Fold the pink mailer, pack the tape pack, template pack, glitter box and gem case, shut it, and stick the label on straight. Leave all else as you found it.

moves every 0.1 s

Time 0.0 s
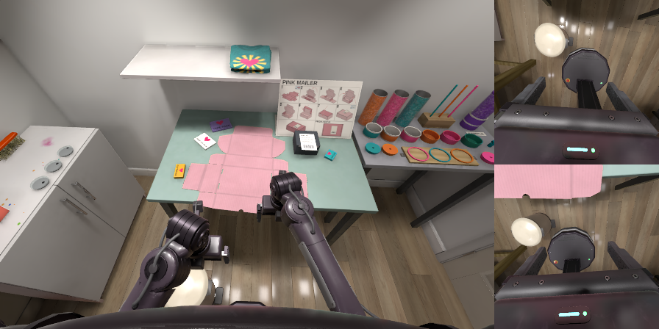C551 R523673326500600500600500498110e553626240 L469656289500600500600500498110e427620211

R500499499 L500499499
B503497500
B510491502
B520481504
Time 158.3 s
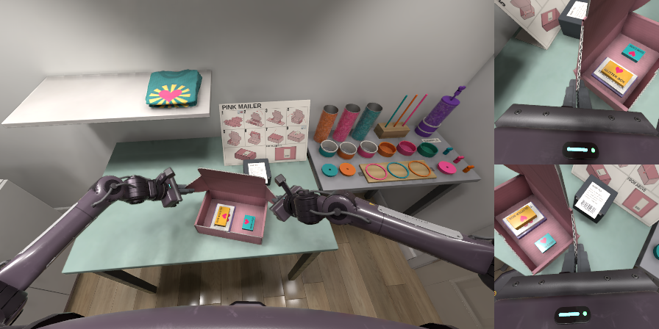C551 R523665341476580555576480562003e609591266 L446671355554570547548520415002e390602254

R493502494499518503500 L506500492500483495500
R493502495498518503500e487512504 L507501492500483495500
R493502495498518503500 L508501493501483495500
R493502496498518503500 L508500493501483495500
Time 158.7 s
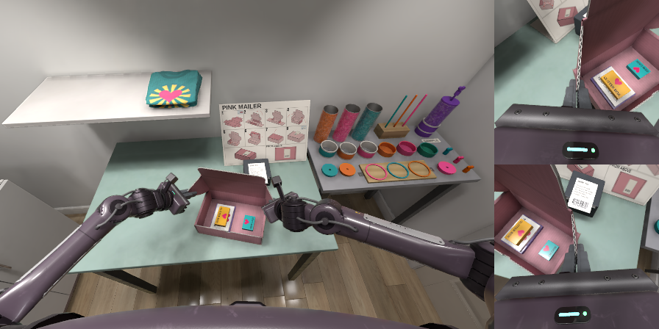C551 R520666339487579560591485539003e605596267 L448672353544568559571514431002e391606244

R493502495498518504500 L508500493501483495500
R492502496498517504500 L509501493501483495500
R492502496499517504500 L509501493501483495500
R492502496499517504500 L509501494502483495500
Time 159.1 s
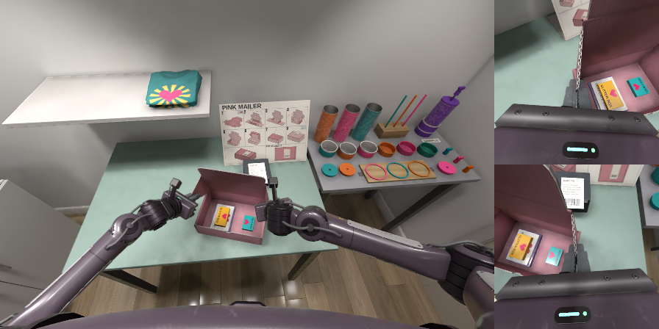C551 R517666338499579561599491514002e598601267 L451672350532565569587508452002e396610235

R491503497500517505500 L508502494502483495500
R491503496501517505500 L508503494503484494500
R491503495502517505500 L509504493504484494500
R490505495504516505500 L509506493505484494500e522511487
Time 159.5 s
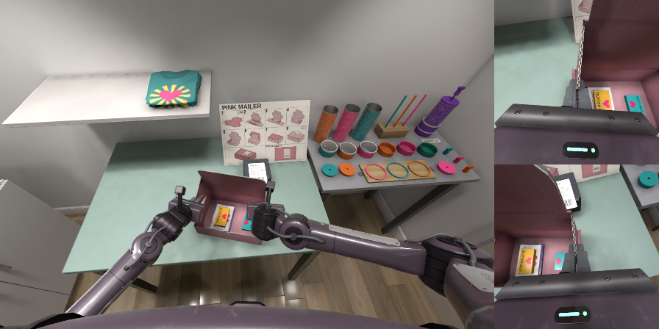C551 R514668337510577563599498487002e592604272 L454673348518559578597502476002e405616228

R490506493506514504500 L507508492507486493500
R491508491509509502500 L504510492510491494500
R493511489511504500500 L502512492512496496500
R496512489512499498500 L499513493512501498500
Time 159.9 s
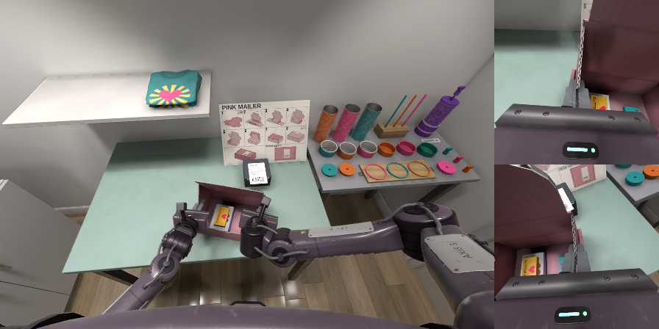C551 R511672334517563576597503475002e579594290 L455677346514540590599497486002e412618222

R498512490511495496500 L498513493512504500500
R500508493507495496500 L498510495508504501500
hold
hold
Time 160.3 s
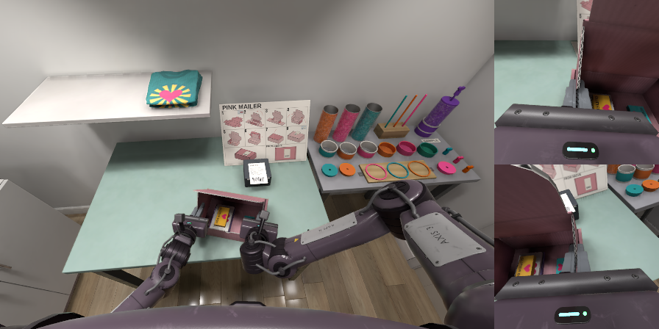C551 R512674332517557581598501479002e574591295 L455679345517533593598499483002e413619222

R500501498499499500520
hold
hold
hold
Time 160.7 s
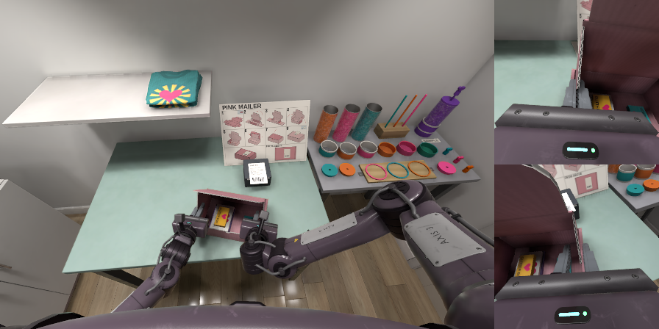C551 R511674332516557581598501480022e574591295 L455679345517533593598499483002e413619222

hold
R499499492
R497498482500500500540
R497497475499499500540
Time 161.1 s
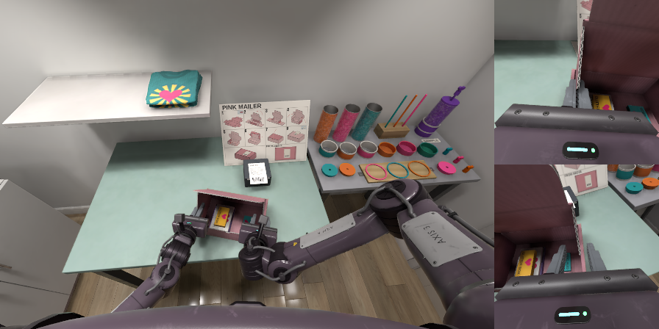C551 R510674327516558580598501480043e573591295 L455679345517533593598499483002e413619222

R499497471498498500536
R511495476495495498500
R525491485491490496500
R534489492489487496500
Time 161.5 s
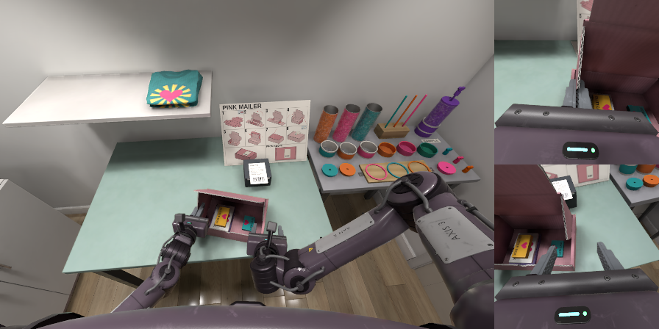C551 R517671318510565575600495491072e579586296 L455679345517533593598499483002e413619222

R534488494488487496500
R526486498489486495500e561488465
R518484502490486495500e553495457
R510482508492485494500e540503456
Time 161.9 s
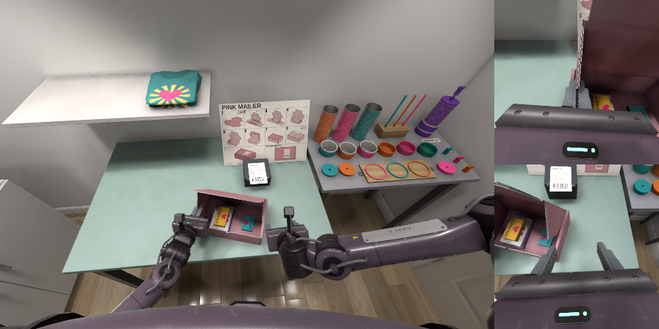C551 R527664319500576565598489513072e604580282 L455679345516533593599499483002e412619222

R505481511493485493500e524508465
R501480514494485493500e510511478
R500479516494485493500e500512490
R500479516494485492500e493508503
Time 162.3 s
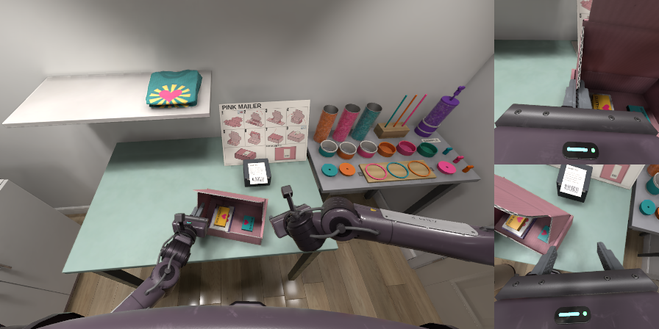C551 R527656325494582556591481537072e610584272 L455679345517533593599499483002e412619222

R500478516493484492500
R499478516493484492500
R499478515494485492500
R495480514494485492500
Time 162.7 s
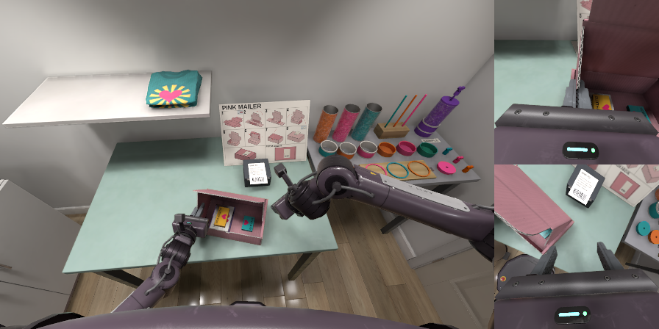C551 R526645333491589545574476562072e604582281 L455679345517533593599499483002e412619222

R490482514494484493500e484482528
R482484513495483493500e481474533
R475487513496483494500e476473533
R466491512496483494500e469472534
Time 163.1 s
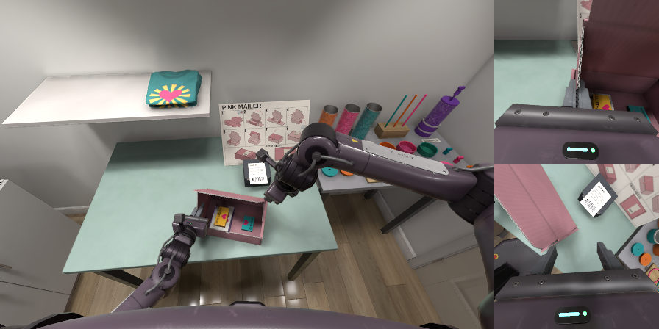C551 R518640338489592537556475579072e597573291 L455679345516533593599499483002e412618222

R460493511497483495500e462469533
R457494511498483495500e459470529
R457495511498482495500e457479523
R457495510498483496500
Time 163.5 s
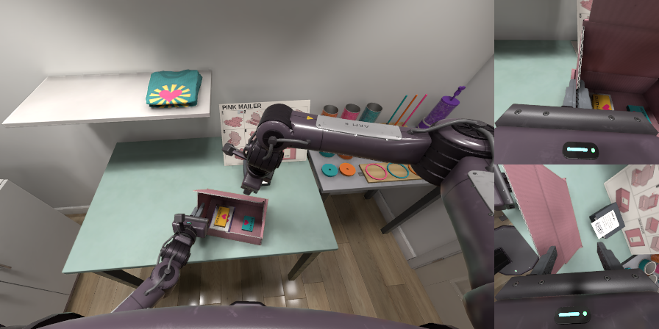C551 R499638344488595530531475592072e580561304 L455679345517533593598499483002e413618222

R457496508497486496500
R459498507497490497500
R462501504498494499500
R467503501499498501500
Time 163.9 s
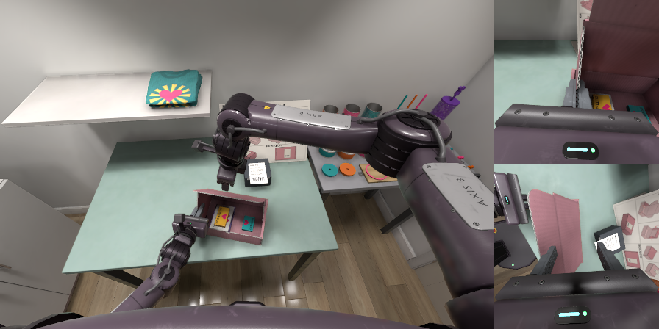C551 R481638347488596525518478596072e561560308 L455679345517533593598499483002e413618221

R473503500499500501500 L501502498
R483502500499500501500
R494500499
R500499499
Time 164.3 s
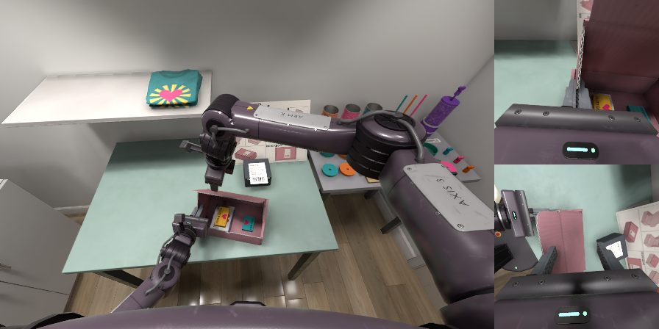C551 R475639347487596523518479596072e553561308 L455679344517533593598499483002e413618221

hold
hold
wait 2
R502499498
hold
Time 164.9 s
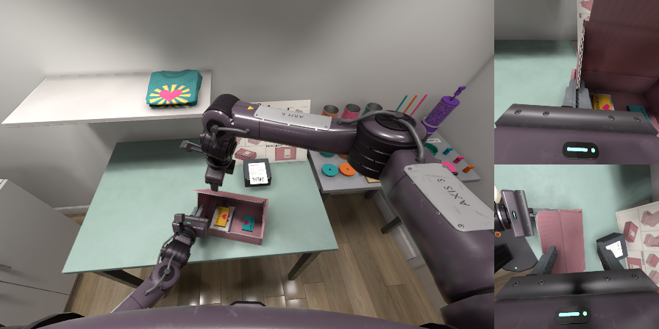C551 R475639347487596523518479596072e553561308 L455679344517533593598499483002e413618221

hold
R501499499
hold
R500500497
R499503491
R499507484
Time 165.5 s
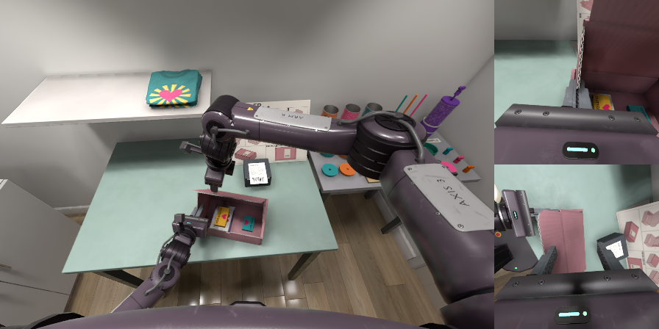C551 R474639345487596523518479596072e553561308 L455679344517533593598499483002e413618221

R499511480499500500500
R498515479498500500500
R498518481498500500500e497509498
R498522485498500500500e497509498
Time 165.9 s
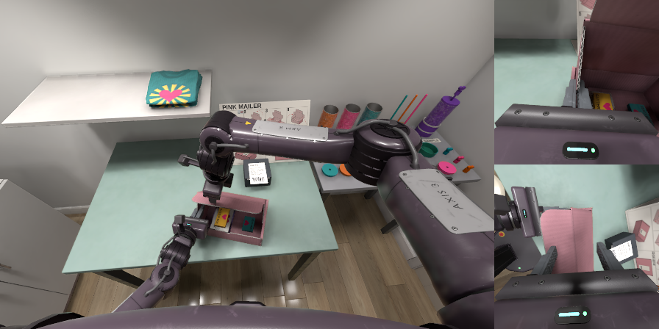C551 R473645338487597522519480596071e553565307 L455680344517534593598499482002e413618221

R500525490497500501500
R501526497497500501500
R502526503497500500500
R503525508498500500500
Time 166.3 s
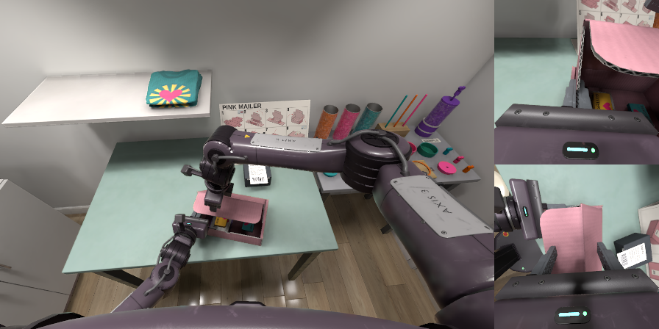C551 R473656337486597518519485597072e552570306 L455680344517535592598499482002e412618222

R504523511
R504520511500500500500
R503516508
R503512504
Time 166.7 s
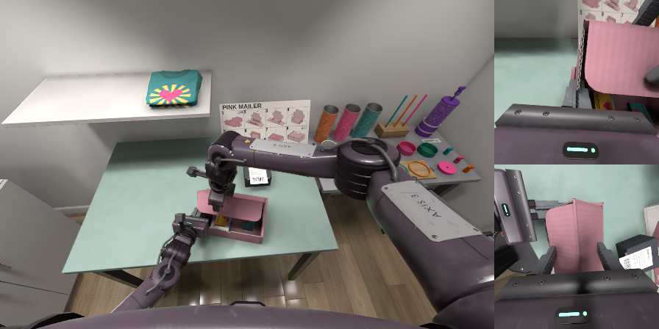C551 R474664341486598516518487597072e550573305 L455680344516535592599499483002e413618221

R503507502
hold
hold
R502501500501500500474
hold
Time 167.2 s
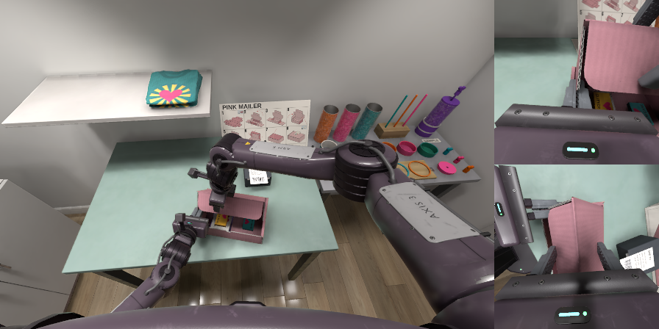C551 R474666341486598516518487597072e550574305 L455680344516535592599499483002e413618221

hold
hold
hold
hold
hold
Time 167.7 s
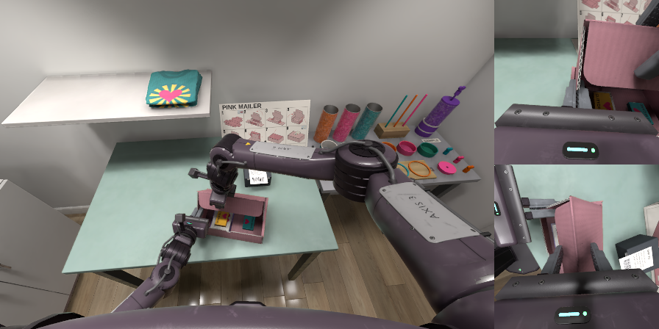C551 R474666342486598517518486597049e550574305 L455680344516535592599499483002e413618221

R500499498500500501497
hold
hold
R500500499
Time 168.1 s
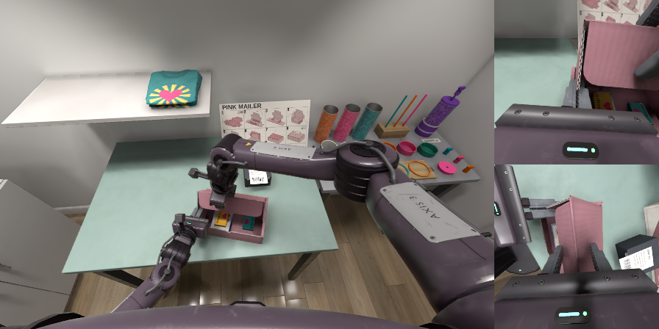C551 R474666342486597517519486597048e550574305 L455680344516535592599499483002e412618221

hold
hold
L501499499501500500520
hold
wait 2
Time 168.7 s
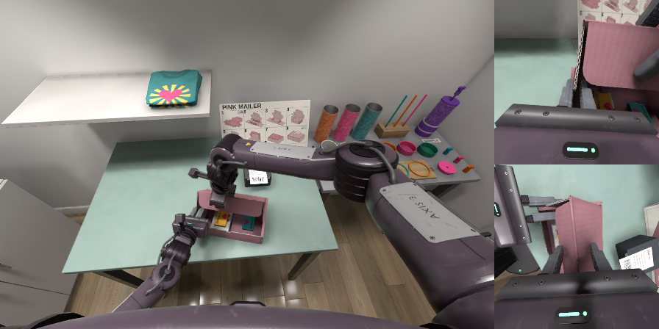C551 R474666342486597517519486597048e550574305 L455680344516534592599499483019e413618221

L501499499
hold
hold
L500498493
L498497484
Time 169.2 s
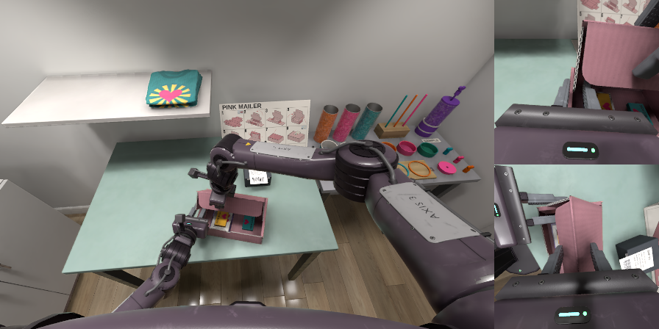C551 R474666342486597517519486597048e550574305 L455680343516534593599499483022e412618221

L493495477499500499500
L487493475497500498500
L475491482493501497500
L462489493488502496500
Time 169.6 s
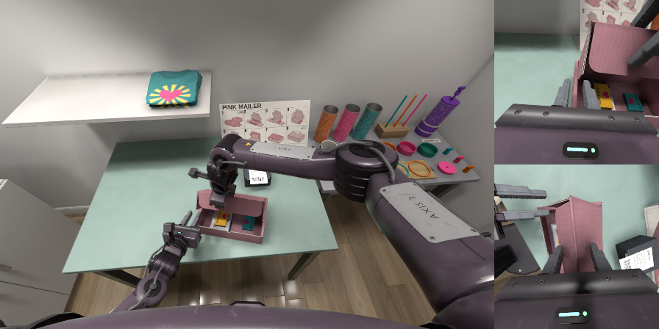C551 R474666342485597517519486597048e550574305 L448677334518539590598496483022e404612214

R500503496504500499500 L458486501484502496500
R500508492510500498500 L463484503483502497500
R499513488515500497500 L471482503483503499500e463470518
R499516487517500497500 L479480502482503501500
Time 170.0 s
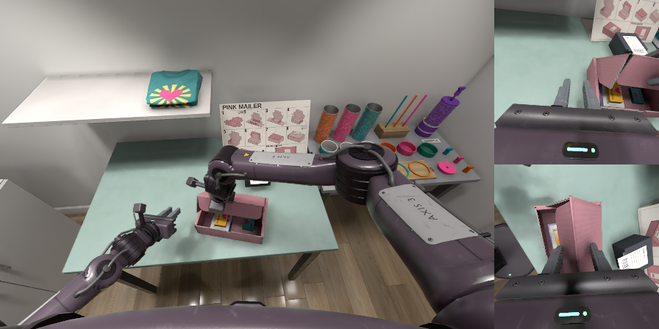C551 R474669339489595530518472594047e551576305 L432671335523559577597487481022e387599218

R499518488518500497500e491508496 L484480503483502502500
R499518489519500497500 L488482502485502503500
R499519490518500497500 L492488501489501503500
R500520491516500497509 L497495500
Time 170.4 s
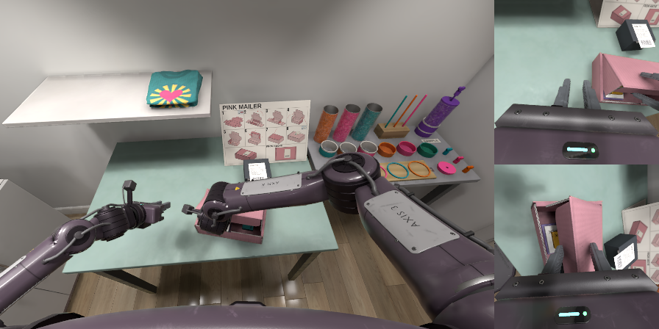C551 R473677335493583555516447583047e546581302 L426664336522575562597486482022e380591226

R500516491506500499500 L500498499
R500510490492500502517
R500505490483500504500
R500503491481500504517
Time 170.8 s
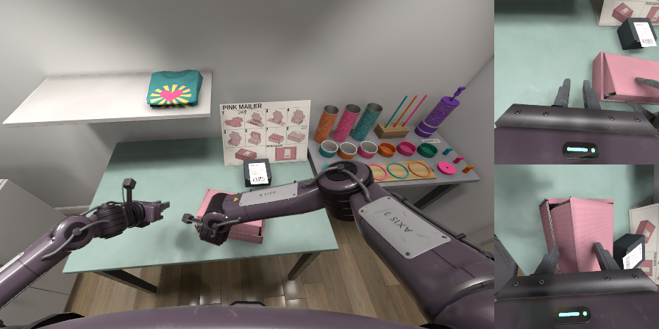C551 R472682331492586550517452586065e546583301 L426663337522576561597486482022e380591227

R500505490481500503500e504499501
R499507490481500503500
R499511490484500503500
R499515492489500503500
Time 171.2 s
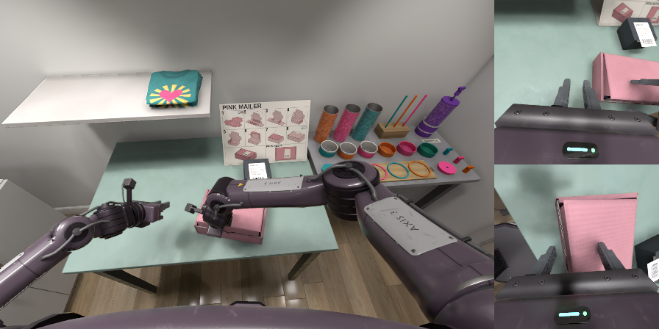C551 R472685327488596526518476595075e547584300 L426663336522576561597486482022e379591226

R500516494493500502500
R500514497
R501510498
hold
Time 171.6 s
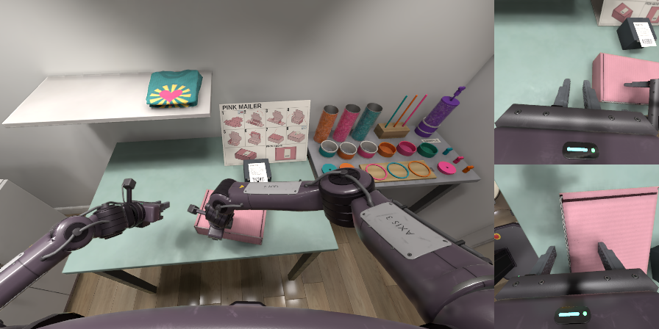C551 R471690327486597521519482597075e546587299 L426663336522576561597486482022e379590226

R501496498
R501485498
R501476500
R502473500
